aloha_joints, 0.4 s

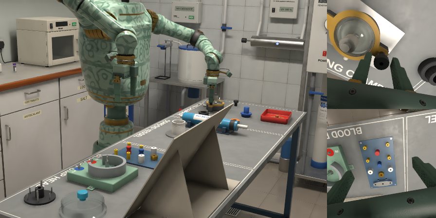R joints 6 121 -28 120 125 -62 33, 308 -479 225, 0 0 -100, 0 100 0, 110. L joints 69 49 -88 105 -138 93 46, 426 232 73, -1 -1 -100, 27 -96 0, 36. Torso joints 389. Base. Camera 1057 -1883 601, -38 89 -26, 92 40 3
[1.210, 0.847, -1.537, 1.827, -2.412, 1.623, 0.802, 0.33, 0.099, 2.111, -0.496, 2.095, 2.180, -1.088, 0.570, 1.00, 0.389, 0.000, 0.000, 0.000]

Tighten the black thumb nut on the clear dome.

[1.091, 0.834, -1.385, 1.825, -2.517, 1.727, 1.651, 0.33, 0.096, 2.109, -0.495, 2.094, 2.177, -1.087, 0.571, 1.00, 0.390, 0.000, 0.000, 0.000]
